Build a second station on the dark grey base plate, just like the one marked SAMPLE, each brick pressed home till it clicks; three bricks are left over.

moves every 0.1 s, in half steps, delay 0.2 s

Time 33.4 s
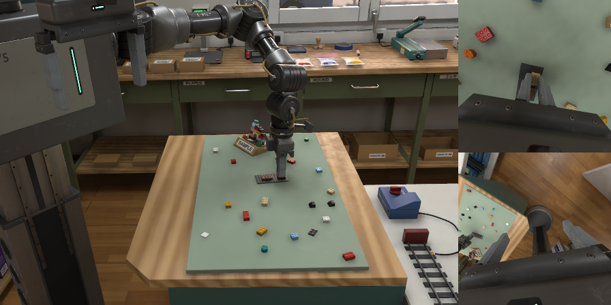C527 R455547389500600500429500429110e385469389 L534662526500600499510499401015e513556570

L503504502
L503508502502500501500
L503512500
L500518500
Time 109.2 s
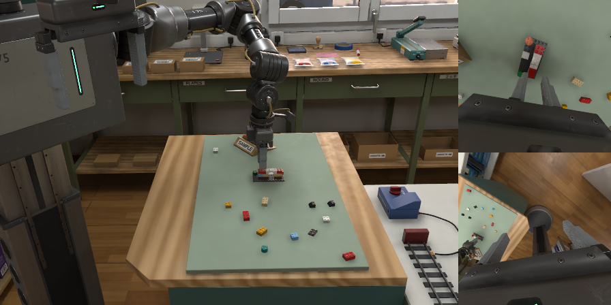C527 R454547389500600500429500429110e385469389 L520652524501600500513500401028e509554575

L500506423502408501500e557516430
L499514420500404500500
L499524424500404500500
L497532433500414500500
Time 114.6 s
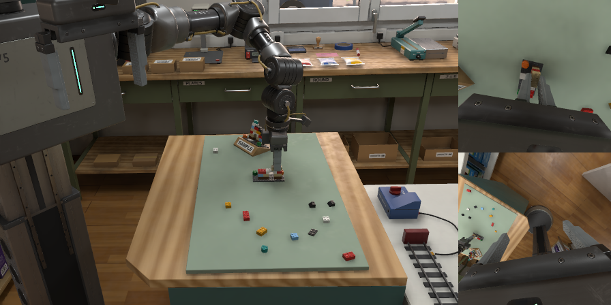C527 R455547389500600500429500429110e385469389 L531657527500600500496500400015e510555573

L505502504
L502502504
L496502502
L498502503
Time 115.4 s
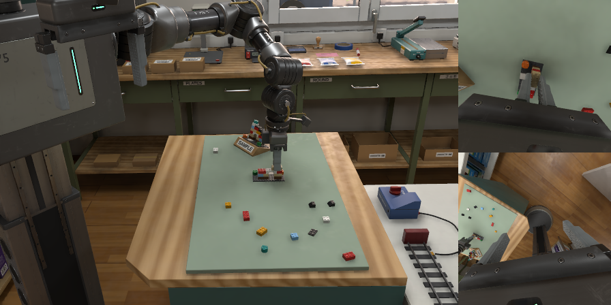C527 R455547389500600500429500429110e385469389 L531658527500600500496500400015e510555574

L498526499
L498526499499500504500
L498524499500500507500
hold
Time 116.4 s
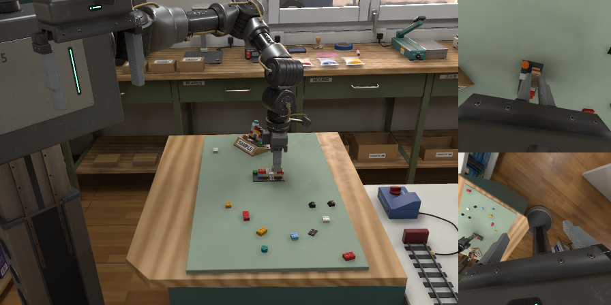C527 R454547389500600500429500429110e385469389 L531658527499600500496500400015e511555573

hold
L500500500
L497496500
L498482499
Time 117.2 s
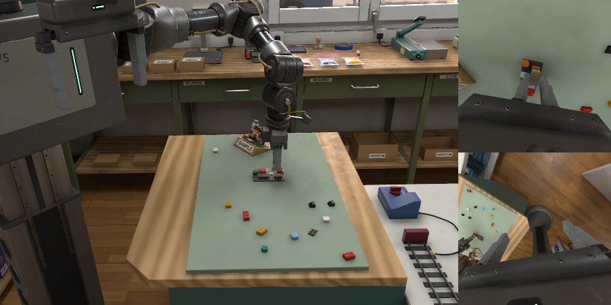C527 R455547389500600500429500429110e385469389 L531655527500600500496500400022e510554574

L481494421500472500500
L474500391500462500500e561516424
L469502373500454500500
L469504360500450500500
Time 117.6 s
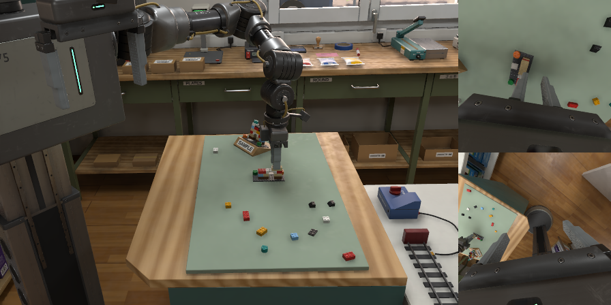C527 R455547389500600500429500429110e385469389 L529652518500600500508500400028e513555570

L463514358502448501500
L464522357502448501500
L463530361500450500500
L469532380500456500500
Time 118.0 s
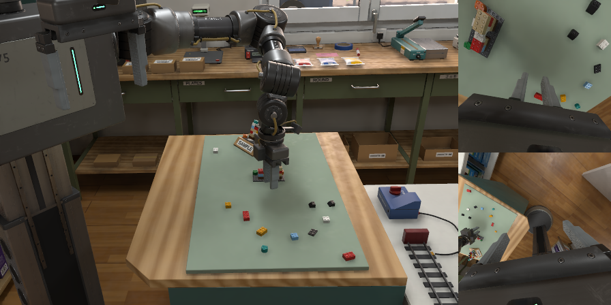C527 R455547389500600500429500429110e385469389 L523653492500600500539500408028e527559548

L475530402500464500500
L483524433500474500500
L489518457498484499500
L494512481498492499500e501504478
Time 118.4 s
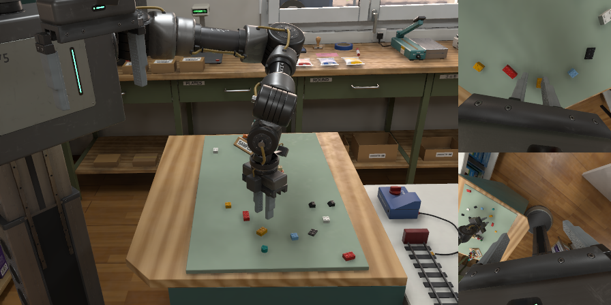C527 R455547389500600500429500429110e385469389 L516659468500600501565501424028e533567521

hold
hold
L500500500
hold
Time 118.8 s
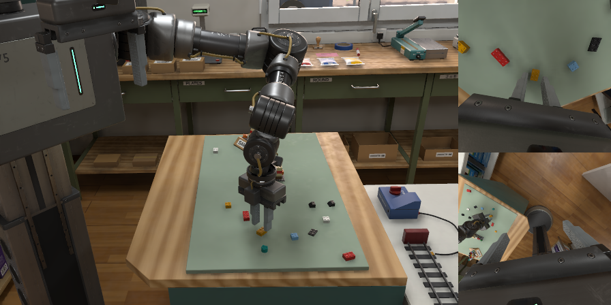C527 R455547389500600500429500429110e385469389 L515661463500600500570500429028e533569515

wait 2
L500508500
L500516500499498502500
L500520500
L501518498500498500500
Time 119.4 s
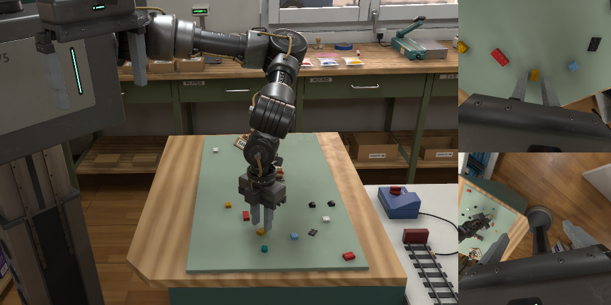C527 R455547389500600500429500429110e385469389 L515662462500600500570500429028e533569515

L500512500
L498508499500500500479
hold
hold
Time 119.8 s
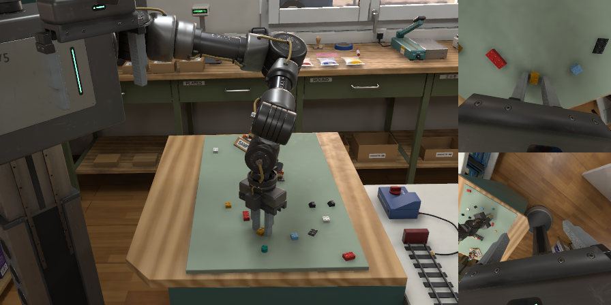C527 R455547389500600500429500429110e385469389 L515665462500600500571500430028e532571514

hold
hold
hold
L500496500
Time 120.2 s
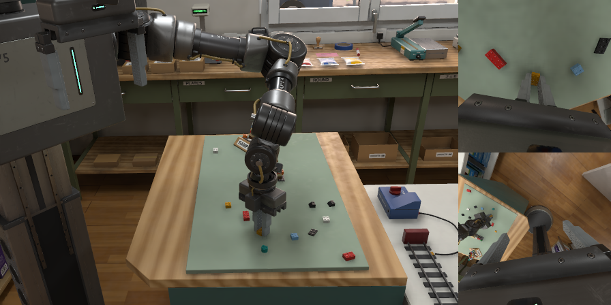C527 R455547389500600500429500429110e385469389 L515666462500600500571500430015e532571514

L500484503
L501470508500502500500
L502454524500508500500e504466525
L506444546500516500500e504446542
L508444573500526500500e498442573
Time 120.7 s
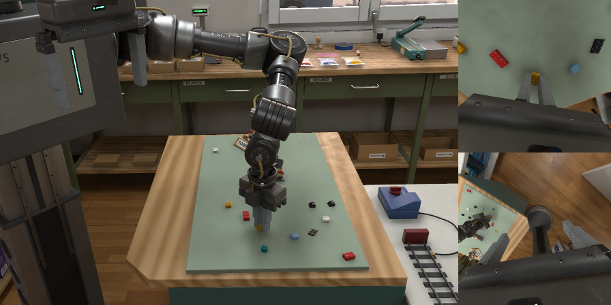C527 R455547389500600500429500429110e385469389 L515662463500600500570500429015e533570516

L510452597500534500500
L513468617500542500500
L513482627502546501500
L516492633502550501500
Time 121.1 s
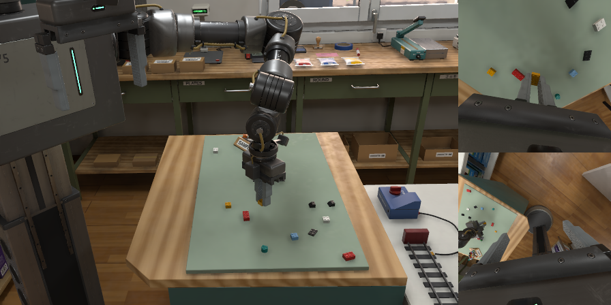C527 R455547389500600500429500429110e385469389 L517652478500600499556499417015e532560529

L514496632500548500500
L515500631500548500500
L513500627501546498500
L514500609501540498500
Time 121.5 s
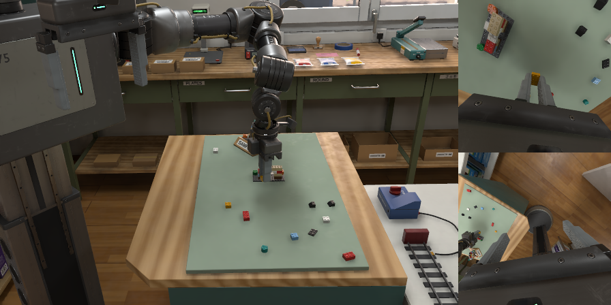C527 R455547389500600500429500429110e385469389 L520650504499600500526500404015e523557556

L512500588501532498500
L508510560500522500500
L504520538500514500500
L503526517500508500500
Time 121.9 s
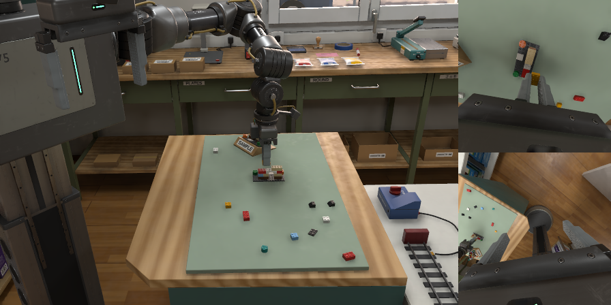C527 R455547389500600500429500429110e385469389 L523650524500600500501500400015e509554575

L501528506
L500520500
L500512500
hold
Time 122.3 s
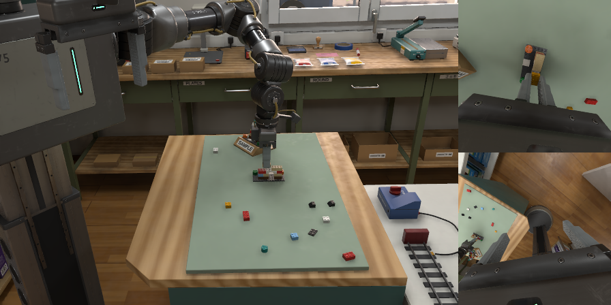C527 R455547389500600500429500429110e385469389 L524656528499600500496500400015e507554577

L498502499
hold
hold
hold
L504504498
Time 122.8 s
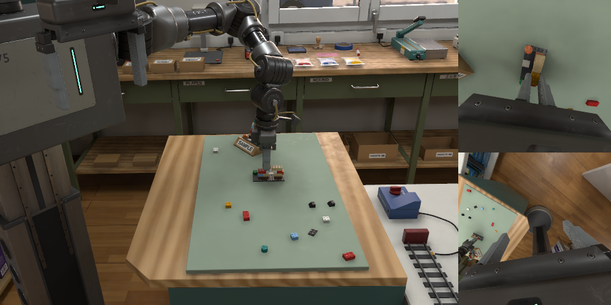C527 R455547389500600500429500429110e385469389 L524657528500600500496500400015e508554576

L508510496
L506508499
L502502504
L502502501
L500502497
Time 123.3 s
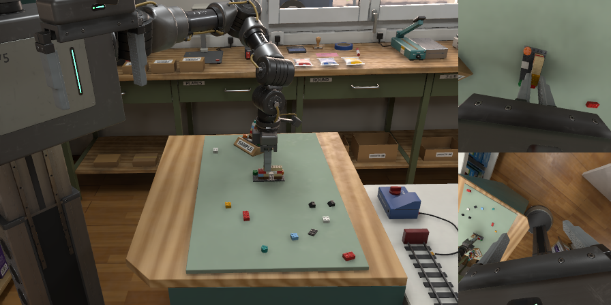C527 R455547389500600500429500429110e385469389 L524658527499600500496500400015e509555575

L500500500
L500500503
L499500502
L498502496
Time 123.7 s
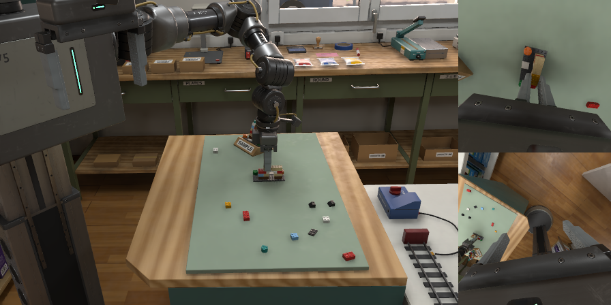C527 R455547389500600500429500429110e385469389 L524658528500600500496500400015e508555576

L498506496
L498512499
L498518499
L498524499
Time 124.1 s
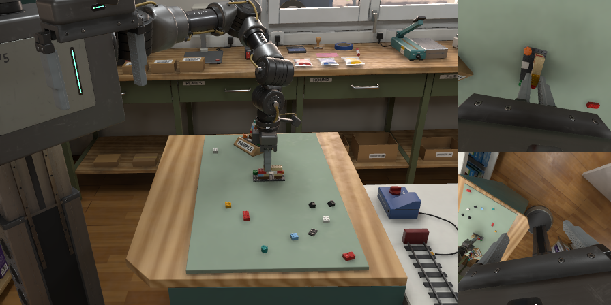C527 R455547389500600500429500429110e385469389 L524658528500600501496501400015e508555576

L498524499
L498524499499502504500
L498522499498502506500
hold
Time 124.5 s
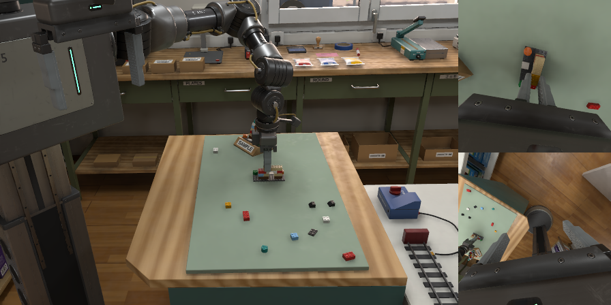C527 R454547389500600500429500429110e385469389 L524658528501600500497500400015e509555575

L498522499499500504500
hold
hold
L500512500499500502500
L500502500500500500515
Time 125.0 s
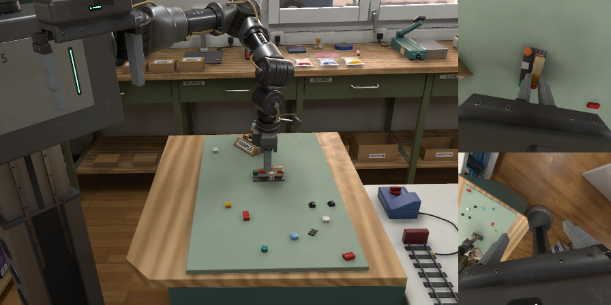C527 R454547389500600500429500429110e385469389 L524658528499600500496500400015e509555575

L500500500500500500507
hold
hold
L497496500
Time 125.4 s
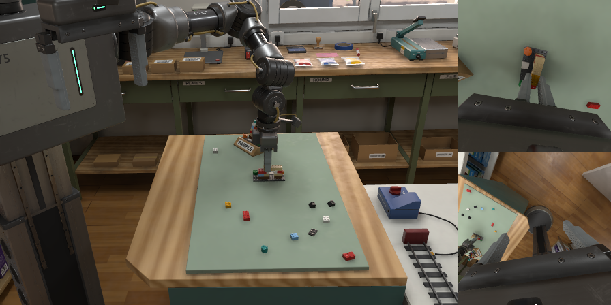C527 R455547389500600500429500429110e385469389 L525658528500600500496500400021e508555576

L500480500
L501464498500500500506
L509462492
L520470480500498500500
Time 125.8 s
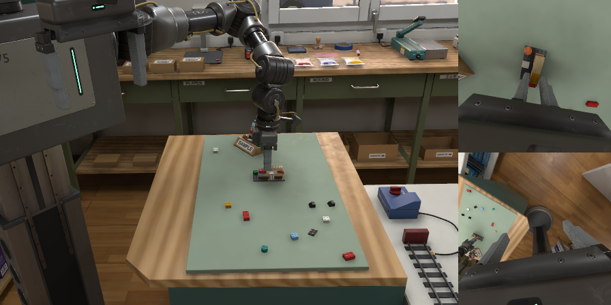C527 R455547389500600500429500429110e385469389 L524656528500600500496500400022e508554576

L540484460500494500500
L561496441500490500500
L584502420500488500500
L600506405500484500500e576512397
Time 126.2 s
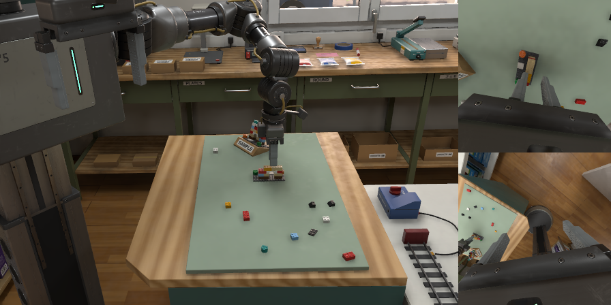C527 R455547389500600500429500429110e385469389 L529651523500600500499500400028e509554575

L605516398501484498500e574512383
L604526400501484498500
L590536415501486498500
L576538427500488500500
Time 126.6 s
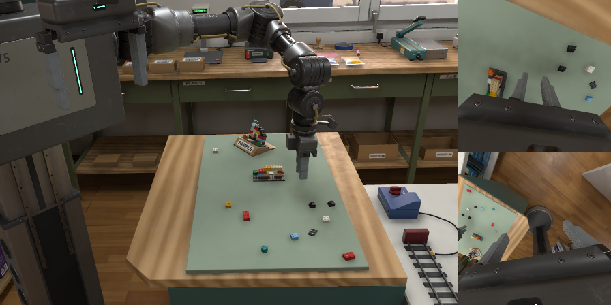C527 R455547389500600500429500429110e385469389 L549653504500600500509500400028e523556556

L555534449500492500500
L534528468501494498500
L515518486500498497500
L505510496
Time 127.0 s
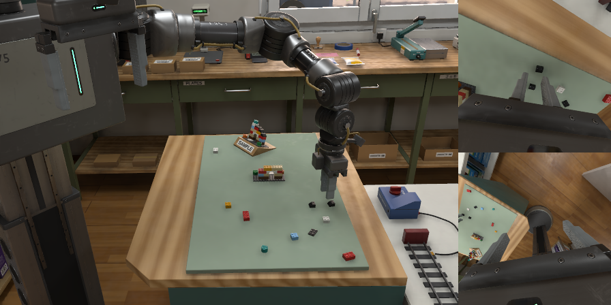C527 R455547389500600500429500429110e385469389 L562660491499600500517500401028e531561535

hold
hold
hold
hold
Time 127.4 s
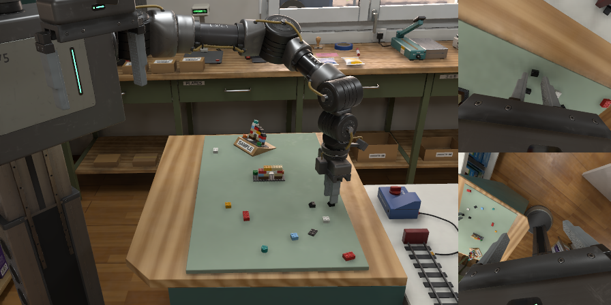C527 R455547389500600500429500429110e385469389 L564661490500600500517500401028e531563532

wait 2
L497508500500498500500
L497516500500496500500
L500520500
L501518498500498500500
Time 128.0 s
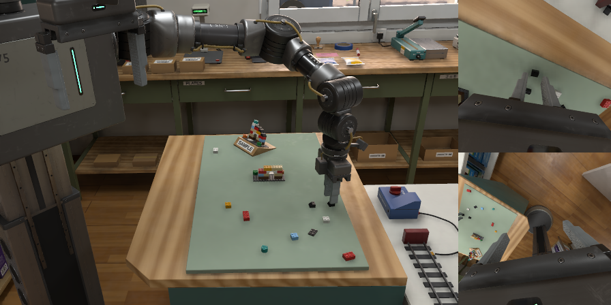C527 R455547389500600500429500429110e385469389 L563662490500600500517500402028e531563532

L500512500
L500506500500500500479
L500502500
hold
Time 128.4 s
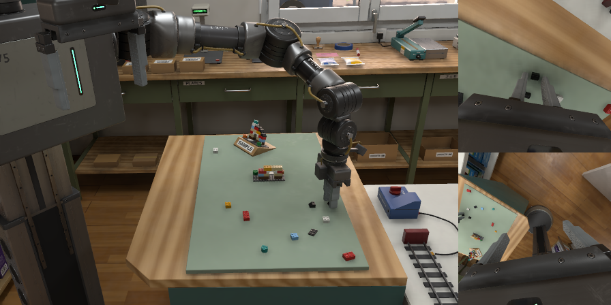C527 R455547389500600500429500429110e385469389 L563665490500600500519500402028e531565531

hold
L498496499
L497482500
L494466505
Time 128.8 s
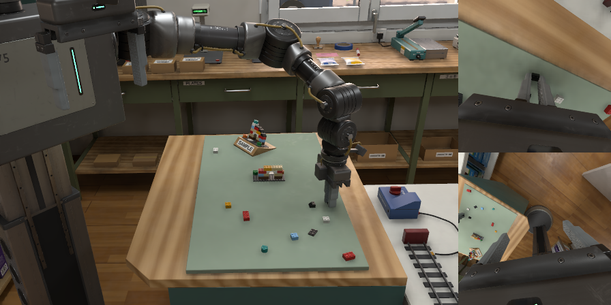C527 R455547389500600500429500429110e385469389 L564666490500600500519500402015e531565531

L479448519500502500500
L458440534500506500500
L434444553500510500500
L415458569502512501500
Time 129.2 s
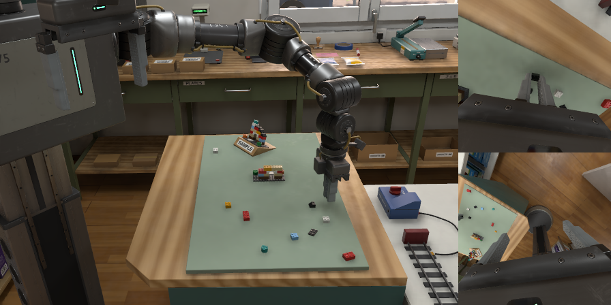C527 R455547389500600500429500429110e385469389 L562660491500600500518500402015e531562535

L398474584502514501500
L391488591499516502500
L384498596499516502500
L388500591500516503500
